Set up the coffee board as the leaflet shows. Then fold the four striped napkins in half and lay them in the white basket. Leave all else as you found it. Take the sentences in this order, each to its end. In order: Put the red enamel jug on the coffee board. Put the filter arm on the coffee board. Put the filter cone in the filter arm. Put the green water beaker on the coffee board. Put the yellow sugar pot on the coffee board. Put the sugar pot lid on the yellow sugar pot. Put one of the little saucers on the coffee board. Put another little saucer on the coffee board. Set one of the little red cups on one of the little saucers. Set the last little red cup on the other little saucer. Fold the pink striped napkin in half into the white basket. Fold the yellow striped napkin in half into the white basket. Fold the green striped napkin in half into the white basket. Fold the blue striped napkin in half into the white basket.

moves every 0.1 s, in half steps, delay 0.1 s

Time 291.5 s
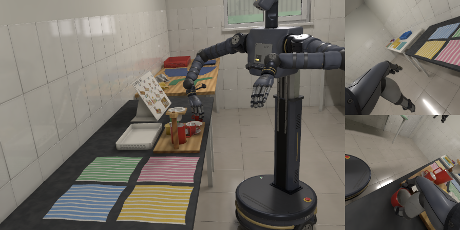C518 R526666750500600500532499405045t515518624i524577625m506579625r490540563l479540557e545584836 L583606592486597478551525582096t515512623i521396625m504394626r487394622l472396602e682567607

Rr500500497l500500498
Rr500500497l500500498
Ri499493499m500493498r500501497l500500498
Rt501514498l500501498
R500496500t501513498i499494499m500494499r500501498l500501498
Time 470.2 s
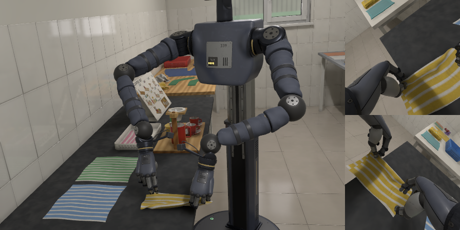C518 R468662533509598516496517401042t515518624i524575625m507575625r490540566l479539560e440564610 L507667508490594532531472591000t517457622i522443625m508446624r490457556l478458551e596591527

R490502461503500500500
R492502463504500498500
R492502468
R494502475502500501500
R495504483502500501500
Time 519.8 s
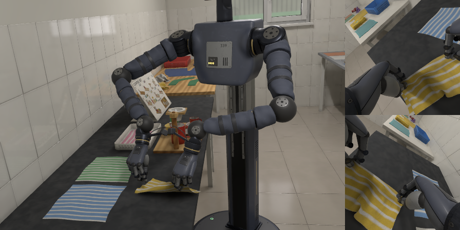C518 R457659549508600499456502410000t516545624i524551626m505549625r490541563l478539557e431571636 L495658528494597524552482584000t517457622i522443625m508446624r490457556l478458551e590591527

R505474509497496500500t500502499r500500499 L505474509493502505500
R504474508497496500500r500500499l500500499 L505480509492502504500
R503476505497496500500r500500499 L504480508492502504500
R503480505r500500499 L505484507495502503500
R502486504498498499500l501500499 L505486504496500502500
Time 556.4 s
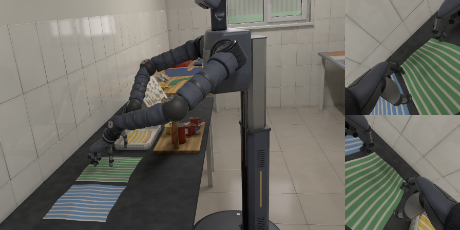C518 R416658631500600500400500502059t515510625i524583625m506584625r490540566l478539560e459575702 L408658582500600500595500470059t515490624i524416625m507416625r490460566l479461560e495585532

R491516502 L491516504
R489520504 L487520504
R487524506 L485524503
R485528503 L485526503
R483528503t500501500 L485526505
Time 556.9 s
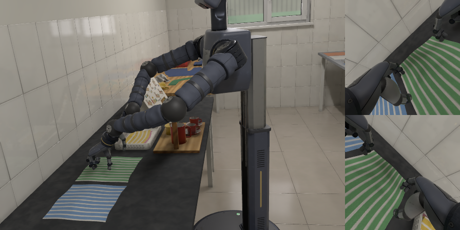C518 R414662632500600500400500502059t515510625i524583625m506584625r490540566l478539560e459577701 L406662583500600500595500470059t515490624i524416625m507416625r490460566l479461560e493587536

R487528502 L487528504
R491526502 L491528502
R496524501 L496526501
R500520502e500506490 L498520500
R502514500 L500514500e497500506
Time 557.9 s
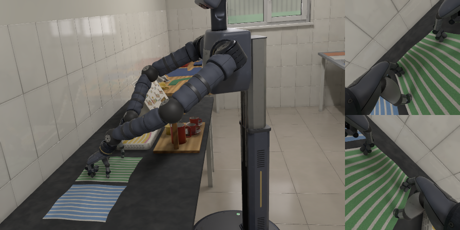C518 R411672632500600500400500502058t515510625i524583625m506584625r490540566l478539560e461582697 L403672584500600500595500470059t515490624i524416625m507416625r490460566l479461560e491590543

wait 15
R500502500 L502504500
R500504500 L502506500
R500506500 L500506500
R500506500 L500506500
L500504500
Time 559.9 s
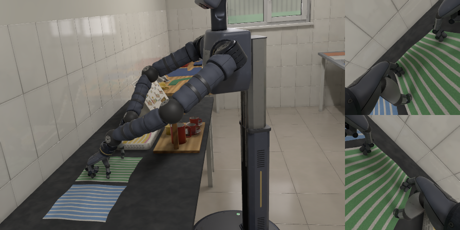C518 R411673632500600500400500502059t515510625i524583625m506583625r490540566l478539560e461582697 L403673584500600500595500470059t515490624i524416625m507416625r490460566l479461560e491591544

hold
hold
Rm500500501 Lm500501500
hold
Lt500499500
Lm499501500
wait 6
Lm501500500
hold
hold
Lt501499501
hold
Rt501500500m500500499
hold
hold
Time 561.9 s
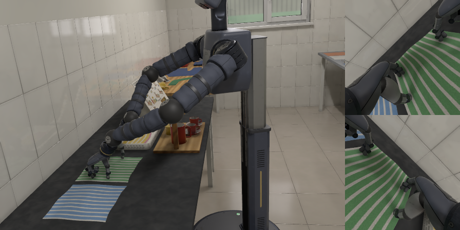C518 R411673632500600500400500502058t515510624i524583625m506583625r490540566l478539560e461583697 L403673584500600500595500470058t515489625i524416625m507417625r490460566l479461560e491591544

hold
Rm500500501
Lt501500499
hold
R513502498t500499499 L513502498
R531502496 L529502495
R546502493 L544502492
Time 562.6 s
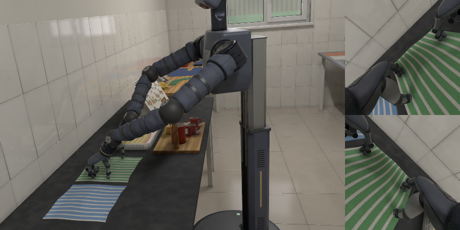C518 R411673632500600500400500502059t515510624i524584625m506584625r490540566l478539560e461583697 L404673584500600500595500470058t515489624i524416625m507416625r490460566l479461560e491591543

R551502491t500500501 L549502491t500501500m499501500
R540502493m500497500 L538500493
Rm500497500 Lt500502500
Rm500497499
Rm500497499
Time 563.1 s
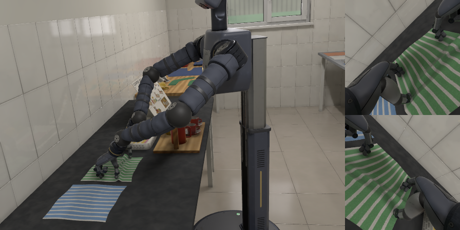C518 R420672631499600500400499502059t515510625i524584625m506584626r490540566l478539560e462584699 L413673582500600500595501470057t516489624i524416625m506417625r490460566l479461560e497592535

Lm501500500
R502502500m500499500 Lt499501500m501499500
Rm500501500 Lt499501500
Rt500499499 Lt499501501
hold
hold
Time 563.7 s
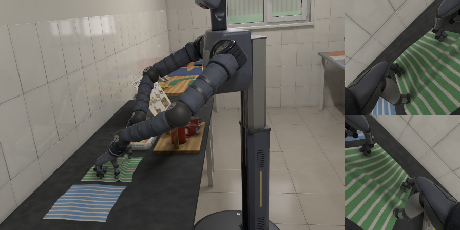C518 R421673631500600500400500502057t515511624i524584625m506583625r490540566l478539560e462584699 L412673582500600500595500470058t515490624i524416625m507417625r490460566l479461560e497592535

Rm500501501
hold
Ri499499500
Rt500500501
hold
Rm500502500
Ri501500500m500502501 Lt500502499
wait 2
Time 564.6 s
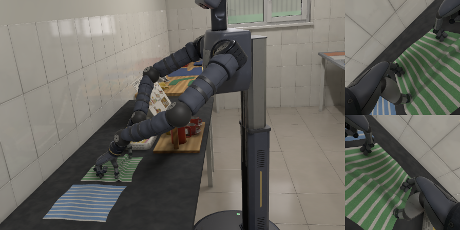C518 R421673631500600500400500502058t515510625i524583625m506583625r490540566l478539560e462584699 L413673582500600500595500470058t515490624i524416625m507417625r490460566l479461560e497592535

hold
hold
Rt500500499m500503500
hold
hold
Lt500500501
Rt500500501
hold
L500502500
hold
hold
Rm500502501 Lt500500499
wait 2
Rt500500499
hold
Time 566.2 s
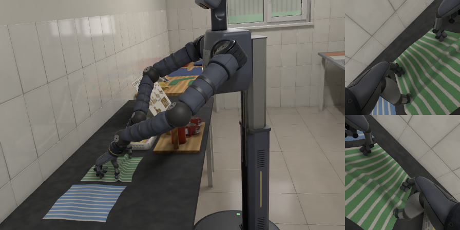C518 R421673631500600500400500502058t515510624i524583625m506583625r490540566l478539560e462584699 L413673582500600500595500470058t515490624i524416625m507416625r490460566l479461560e497592535

Lm499500500
R500502500500500500500
hold
Rt500504501i499498500m500499500 L502502498t500496500i500502500m500501500
R502502500t500509500i499496500m500496499r500501499l501501498 L504502499t501489500i500505500m500505500r500500498l500500498
R504502499t500505500i500495500m500495500r500500501l501500500 L509502498t501479498i499510500m500510499r500500497l501500497
R504502499t500501500i500499500m500499500r500500501 L509502498t502469493i499516498m500515497r500500497
R502502498t501513498i500494499m500494499r500500499l500500499 L508502500t503470491i499517497m500516496r500500497l501499497
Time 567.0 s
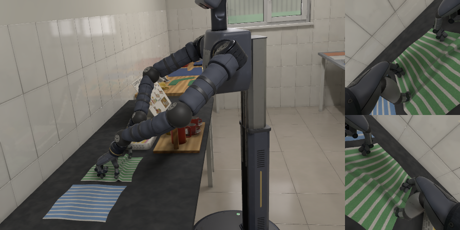C518 R421673631500600500400500502051t515514624i523579625m506580625r490540565l479539559e462584699 L414673582500600500595500470044t515481624i523422625m506421625r490460564l479461558e498592535

R504502499t502526495i499488498m500488497r500500497l500500497 L508500500500500502500t499512503i501498501m500498502r500500502l500500502
R504502499t503533491i499484497m500484496 L509500498t498520506i501494502m500496503r500500502l500500503
R504500501t502526492i499485497m500486496r500500497l501500497 L509500498
Rt498483505i501505502m500503503r500500502l500500502 L506500499r500500502
R500500500m500508504r500500502l500500502 Lt500505501
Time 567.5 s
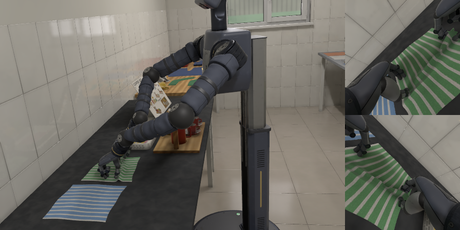C518 R422673631500600500400500502003t517546617i522562622m506564621r490540563l479539556e462585699 L416673582499600500595501470032t515475624i523428625m506428625r490460565l479461559e500592533

Rt498477505i501510502
Rt500490501r500500502l500500502 Lt500504500
Rt500493501l500500501 Lt500504500
R500500500t500495501 L500500500
Lt500504501
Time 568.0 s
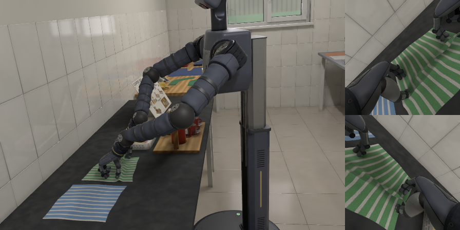C518 R422673631500600500400500502035t515522624i524573625m506572625r490540566l479539559e462584699 L416673582499600500595501470035t515478624i523428625m506428625r490460566l479461559e500592532

hold
Ri500499500
Lt501502500
hold
Rt501497500 Lt501501500
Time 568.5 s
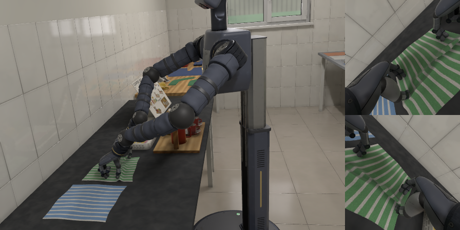C518 R422673631500600500400500502037t515521624i524572625m506572625r490540566l479539559e462584699 L416673582499600500595501470037t515480624i523428625m506428625r490460566l479461559e500592532

Rt501501500i500498500m500498500
Rt501507499m500497499r500500499 L500496500
R502502498t501516497i499494499m500493498r500500497l500500498 L500494500t500502500i500498500m500498500
R502502498t502527492i499489497m500489496l501500497 L500490500t500501500
R502500500t503529489i498486496m499486495r500500497 L500488500t500502500i500497500m500496500
R502500500t502520492i499488497m499489497r500500497l501501497 L498488500i500497500
R502498500t501511496i499491498m500492498r500500497 L500492500500500498500t500502500i500497500m500497500
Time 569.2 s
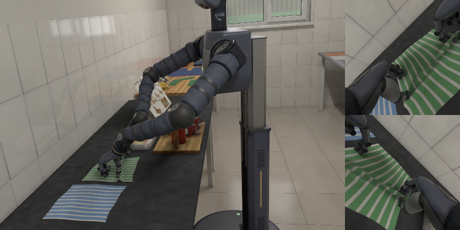C518 R423673631500600500400500502000t517546618i522560622m506560621r490540563l479539557e462585699 L416671581499600500595501470041t515482625i524426625m506426625r490460566l479461559e500592532

R504498499t502512496m500492498r500500497l500500498 L500494502t500503500i500497500m500497500
Rt501513495i499489497m500491497r500500497l500500498 L500494500
R502500500t501514494i499488496m499490496l500500498 Lt500504500i500496500m500496500
R502500500t501512495i499488497m499490497r500501498l500501498 L500496500
Rt500510496i499489497m500492497
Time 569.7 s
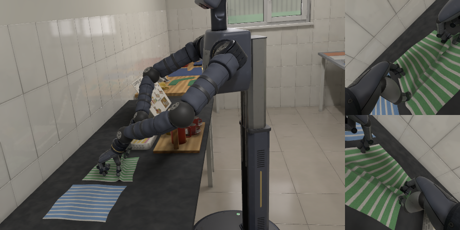C518 R423673630500600500400500502000t517546619i523561624m506558623r491540559l479540553e462585699 L416670581500600500595500470049t515485625i524421625m506421625r490460566l479461559e500591531

Rt500508497i499491497m500493497r499501499l500501499
Rt500509497i499491497m500492497r499501499l500501499 Lt500503500i500498500m500498500
Rt500510497i498490497
Rt500511496r500501499l500501499
R502498500m500492496r500501499
Rt500513495i499489496m499490496r500502499
Rt502520490i498485494m499487493
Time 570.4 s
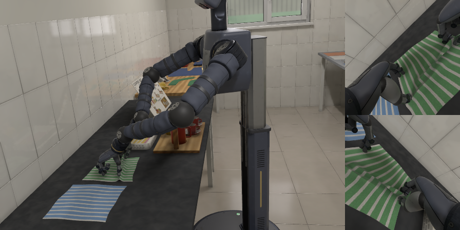C518 R424672630500600500400500502000t517545621i523559625m506558624r490542556l478542551e462585700 L416669582500600500595500470057t515490625i524417625m506417625r490460566l479461559e500591531

Rt502521490i498484494m499486493
hold
Rt502521489
R500498500t501522489i497483494m499485493
hold
Ri496483493m499485492
Rt501524488i496483493m499484492
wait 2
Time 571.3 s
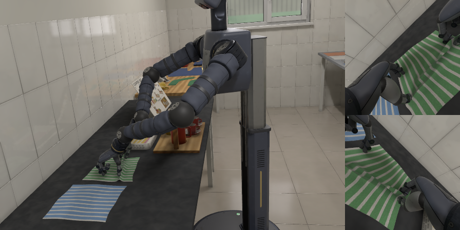C518 R424672630500600500400500502000t518544622i524558626m509557625r490543556l478542551e462584700 L416669582500600500595500470058t515490625i524417625m506417625r490460566l479461559e500591531

Ri496482493
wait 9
R500496500
R500490500
R500484500
R500482498
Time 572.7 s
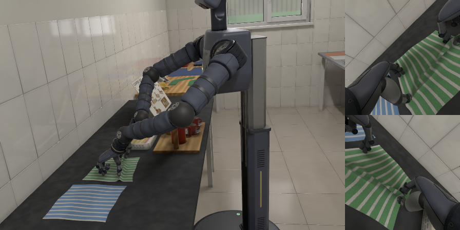C518 R424671630500600500400500502000t519544622i524558626m510557626r490543556l478542551e462584700 L416669582500600500595500470058t515490625i524417625m506417625r490460566l479461559e500591531

R500482498
R500482500
R500482500
R500480498
R501482496
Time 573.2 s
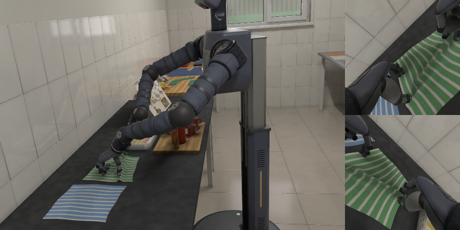C518 R424666630500600500400500502000t519544622i524558626m510557626r490543556l478542551e461581702 L416669582500600500595500470058t515490625i524417625m506417625r490460566l479461559e500591531

R501486496
R500492498
hold
hold
hold
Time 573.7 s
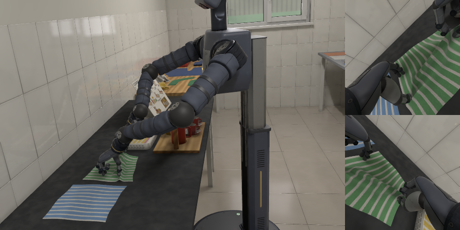C518 R424663630500600500400500502000t519544622i524558626m510557626r490543556l478542551e460580702 L416669582500600500595500470058t515490625i524417625m506417625r490460566l479461559e500591531

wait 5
R500494500e496490499
R500488498
R499482496
R499478496
R499478496
R501480496
